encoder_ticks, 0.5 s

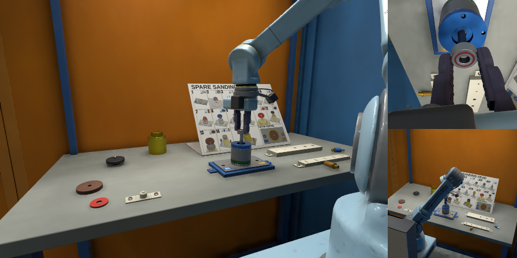R joints 60 38 71 122 -64 64 -82, 459 -57 125, 0 -1 -100, 97 22 0, 24. Torso joints 520. Camera -29 265 229, 93 -31 -18, -32 -95 -1
2728,2479,2861,3435,1323,2774,1119,24,520

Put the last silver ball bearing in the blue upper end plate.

2716,2489,2842,3444,1309,2754,1140,0,520
